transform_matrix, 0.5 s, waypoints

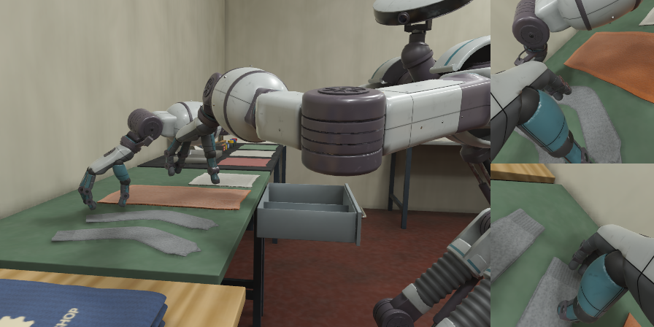R 987 -131 849, 0 -1 -100, 96 26 0, 60, tips 21 18 153, 30 98 155, 6 99 154. L 727 -46 949, 1 -10 -99, -78 62 -7, 119, tips 21 14 152, 30 -130 154, 6 -130 154. Base. Camera 656 1049 1149, -6 -99 -16, -100 6 1
right matrix: -0.264 0.964 0.003 0.987 0.964 0.264 -0.012 -0.131 -0.012 0.000 -1.000 0.849; gripper: 0.060; thumb: 0.021 0.018 0.153; index: 0.030 0.098 0.155; middle: 0.006 0.099 0.154
left matrix: -0.623 -0.783 0.010 0.727 -0.779 0.619 -0.101 -0.046 0.073 -0.071 -0.995 0.949; gripper: 0.119; thumb: 0.021 0.014 0.152; index: 0.030 -0.130 0.154; middle: 0.006 -0.130 0.154
base: 0.000 0.000 0.000

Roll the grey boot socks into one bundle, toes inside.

right matrix: -0.264 0.964 0.004 0.988 0.964 0.264 -0.012 -0.131 -0.012 0.000 -1.000 0.849; thumb: 0.022 0.018 0.153; middle: 0.006 0.099 0.155
left matrix: -0.646 -0.762 0.031 0.721 -0.763 0.646 -0.029 -0.059 0.002 -0.043 -0.999 0.927
